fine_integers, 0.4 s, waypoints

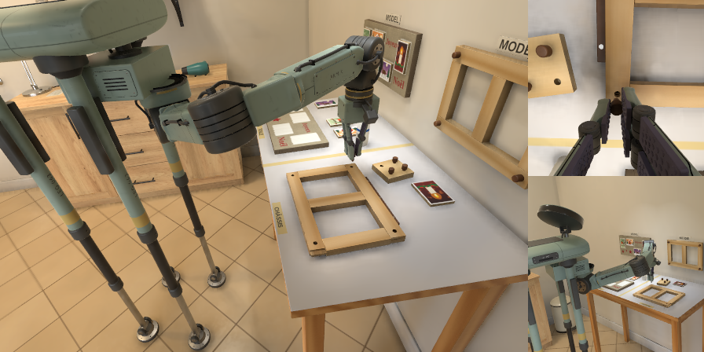R 717 -8 73, 1 0 -100, -97 -25 -1, 11. Base. Camera 598 -685 478, -16 80 -58, 99 12 -10
71728,-813,7325,-24771,19217,-21,1083,0,0,0

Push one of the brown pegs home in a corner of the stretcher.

71530,-838,7125,-24753,19208,-10,0,-2,2,0
